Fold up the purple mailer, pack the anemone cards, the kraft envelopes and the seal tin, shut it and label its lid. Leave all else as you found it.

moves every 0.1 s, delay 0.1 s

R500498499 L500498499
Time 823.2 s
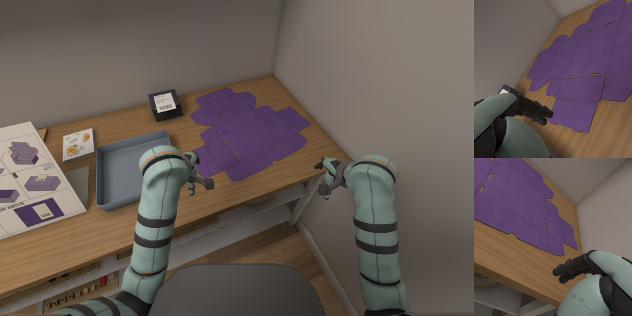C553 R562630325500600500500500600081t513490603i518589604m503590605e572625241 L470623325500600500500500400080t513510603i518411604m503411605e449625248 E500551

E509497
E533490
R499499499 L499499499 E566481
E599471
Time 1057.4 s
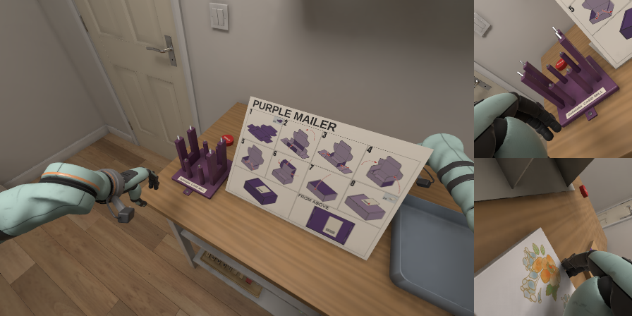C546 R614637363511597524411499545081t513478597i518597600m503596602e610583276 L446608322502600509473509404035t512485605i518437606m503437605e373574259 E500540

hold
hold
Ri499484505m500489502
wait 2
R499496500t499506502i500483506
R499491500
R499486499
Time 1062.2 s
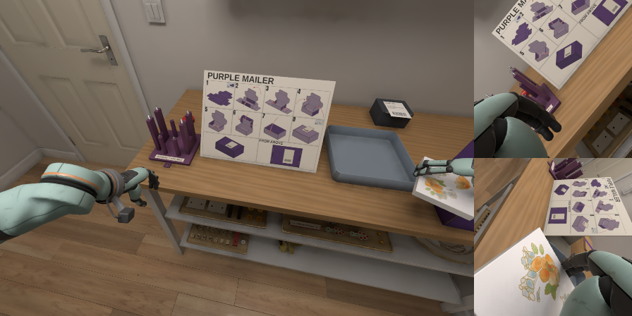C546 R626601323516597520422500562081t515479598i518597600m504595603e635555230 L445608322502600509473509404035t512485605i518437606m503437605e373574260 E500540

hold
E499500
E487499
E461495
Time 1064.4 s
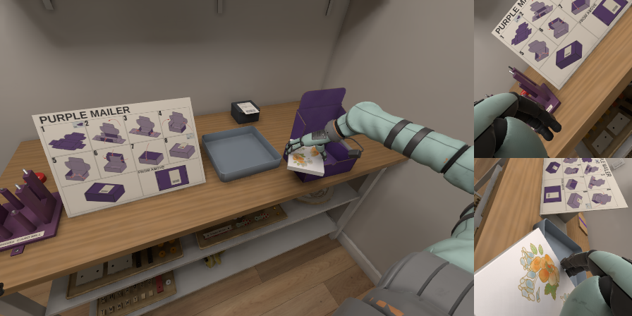C540 R565606378507597525404500527081t514479598i519597600m504596603e615558298 L402611274497600508532509406035t512485605i518437606m503437605e378576182 E466535

R544505504500517499500
R544505505501518499500
R544505505501518499500
R544505505500518500500e504499492
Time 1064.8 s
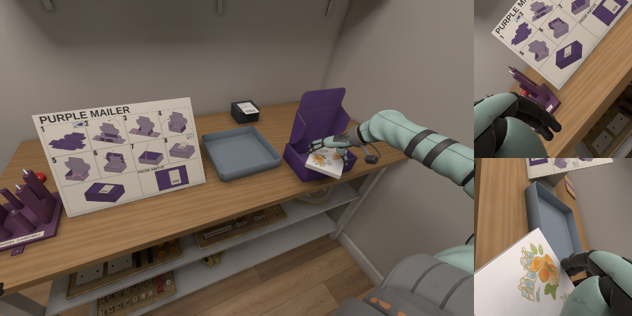C540 R585609381513597522414500552081t514479598i519597600m504596603e619560291 L402611274497600508532509406035t512485605i518437606m503437605e377577182 E466535

R537504509500518500500e500495499
R526504514500518499500
R510503522501517499500
R496502529501517500500
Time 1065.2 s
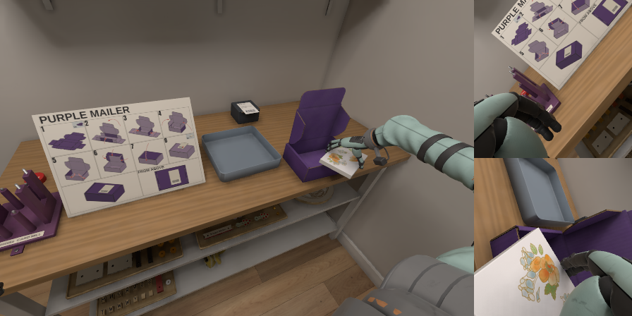C540 R601612385518597517431500573081t514479598i519597600m504596603e619559291 L402611274497600508532509406035t512485605i518437606m503437605e377576182 E466535

R487500534501518500500
R484498537501518499500
R484496535501517499500
R484497531502515500500
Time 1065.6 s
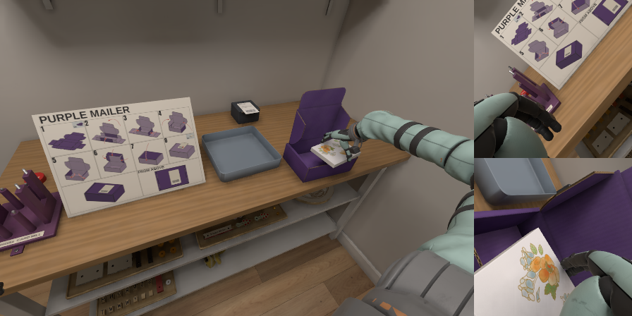C540 R597614399522597512453500588081t514479598i519597600m504596603e611555304 L402611274497600508532509406035t512485605i518437606m503437605e377576182 E466535

R488497520502509500500
R494497507
R498497500
hold
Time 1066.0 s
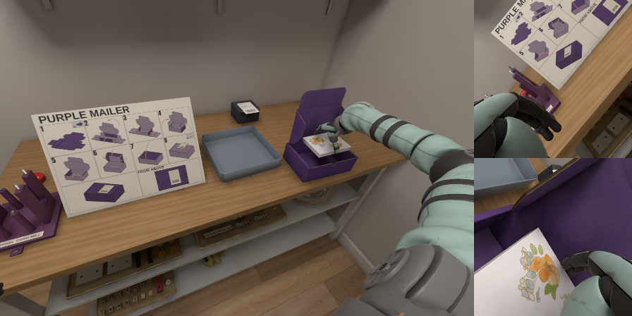C540 R593613408524597509466499594081t514479598i519597600m504596603e605559311 L402611274497600508532509406035t512485605i518437606m503437605e378576181 E466535

hold
hold
hold
R499497498
